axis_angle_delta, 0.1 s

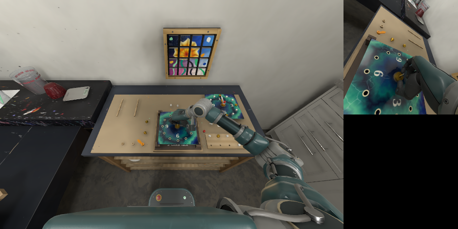R 478 -39 860, 1 0 -100, 34 94 0, 10, tips 14 28 107, 18 64 108, 6 44 66, -10 40 59, -21 41 54. Base. Head 0 54. Camera 128 -5 1454, 59 0 -81, 0 -100 0

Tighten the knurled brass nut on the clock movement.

position: -0.4 0.2 -0.1; rotation: 0.00 0.00 -1.00 21.4; gripper: 0.0; thumb: 0.5 1.1 -0.6; index: 0.1 -1.1 -0.5; middle: 0.0 0.0 -0.2; ring: 0.0 0.0 -0.1; little: 0.0 0.0 -0.1
base: 0.0 0.0 0.0
